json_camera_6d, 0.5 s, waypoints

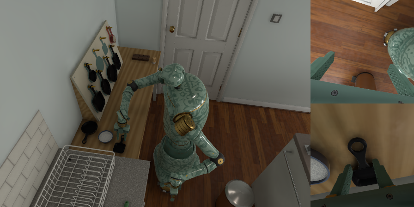R -252 263 1643, -10 89 45, 98 16 -8, 42. L 119 606 1520, -6 67 74, 10 -73 68, 110. Base. Camera 2218, 4 -68 -73
{"right": {"position": [-0.252, 0.263, 1.643], "rotation": [0.146, -0.434, 0.889, 0.984, 0.159, -0.084], "gripper": 0.042}, "left": {"position": [0.119, 0.606, 1.520], "rotation": [-0.993, -0.118, 0.025, 0.104, -0.730, 0.676], "gripper": 0.110}, "base": [0.000, 0.000, 0.000]}

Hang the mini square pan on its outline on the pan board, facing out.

{"right": {"position": [-0.256, 0.295, 1.649], "rotation": [0.145, -0.432, 0.890, 0.984, 0.161, -0.083], "gripper": 0.042}, "left": {"position": [0.119, 0.606, 1.520], "rotation": [-0.993, -0.118, 0.025, 0.104, -0.730, 0.676], "gripper": 0.110}, "base": [0.000, 0.000, 0.000]}
